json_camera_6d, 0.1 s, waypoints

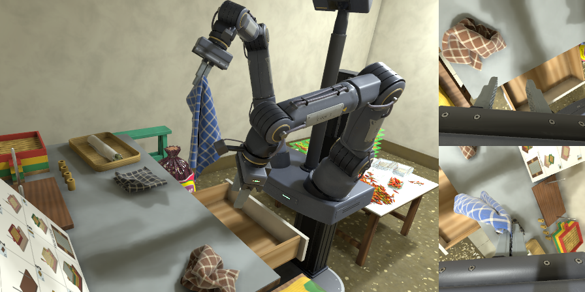R -65 -191 927, -47 88 7, -83 -41 -36, 2. L 45 122 766, -27 77 58, -8 -62 78, 45. Base. Camera 1390, 7 -92 -39
{"right": {"position": [-0.065, -0.191, 0.927], "rotation": [0.291, 0.229, -0.929, -0.834, -0.415, -0.364], "gripper": 0.002}, "left": {"position": [0.045, 0.122, 0.766], "rotation": [-0.959, -0.162, -0.233, -0.084, -0.623, 0.778], "gripper": 0.045}, "base": [0.000, 0.000, 0.000]}

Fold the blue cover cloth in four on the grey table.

{"right": {"position": [-0.065, -0.192, 0.929], "rotation": [0.157, 0.165, -0.974, -0.876, -0.432, -0.214], "gripper": 0.000}, "left": {"position": [0.047, 0.119, 0.771], "rotation": [-0.952, -0.225, -0.208, -0.011, -0.652, 0.758], "gripper": 0.045}, "base": [0.000, 0.000, 0.000]}
